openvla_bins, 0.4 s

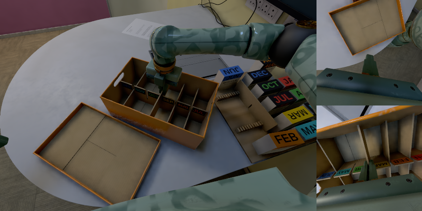R 19 -58 557, 0 54 84, 92 34 -21, 3. L -367 83 326, 25 54 80, 45 66 -60, 0. Base. Head -11 57. Camera 543, 0 -54 -84

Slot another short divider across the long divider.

128 140 147 128 128 128 0 128 128 128 128 128 128 0 128 128 128 128 128
